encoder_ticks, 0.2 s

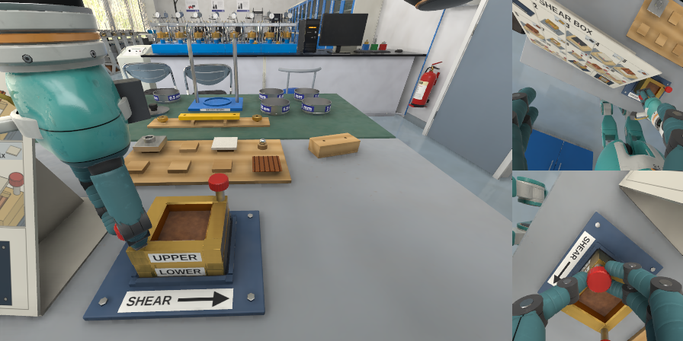R joints 81 28 -69 102 77 -93 70, 382 11 92, 0 -1 -100, 95 30 0, 15, tips 0 -17 145, 12 16 146, -12 15 146. L joints 113 56 -67 70 -74 114 -46, 504 205 425, 0 0 -100, 0 -100 0, 126, tips 0 75 145, 12 -74 147, -12 -74 147. Torso joints 482. Base. Head -25 33. Camera 189 -38 258, 76 -35 -54, -42 -91 0
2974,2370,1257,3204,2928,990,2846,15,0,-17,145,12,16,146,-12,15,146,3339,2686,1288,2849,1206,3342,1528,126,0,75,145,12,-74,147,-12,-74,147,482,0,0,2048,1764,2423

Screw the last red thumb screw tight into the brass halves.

2955,2360,1279,3203,2911,972,3144,1,0,6,134,12,-3,138,-12,-3,139,3338,2686,1287,2849,1206,3341,1527,126,0,75,145,12,-74,147,-12,-74,147,483,0,0,2048,1764,2423
